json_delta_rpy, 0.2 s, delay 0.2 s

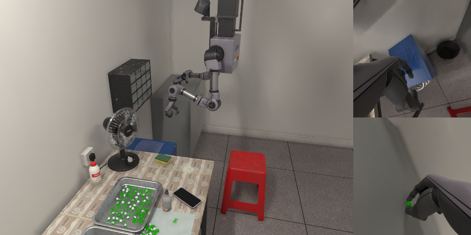R 610 -450 821, 30 -37 -88, 90 42 13, 4, tips 15 32 124, 21 57 126, 5 44 68, -12 41 60, -27 39 54. L 303 328 872, -46 -7 -88, -82 -34 46, 18, tips 16 -24 108, 23 -69 110, 5 -44 74, -11 -40 66, -27 -38 60. Base. Camera -450 2049 1797, 35 -82 -45, -92 -38 -2

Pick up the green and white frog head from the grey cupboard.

{"right": {"position": {"x": 0.2, "y": 1.0, "z": -1.1}, "rotation": {"roll": -3.8, "pitch": -3.1, "yaw": 0.1}, "grip": 0.00, "index": {"index_x": 0.0, "index_y": -2.0, "index_z": -0.4}, "ring": {"ring_x": 0.1, "ring_y": 0.3, "ring_z": -1.4}, "little": {"little_x": 0.0, "little_y": 1.0, "little_z": -0.2}}, "left": {"grip": 0.18}}
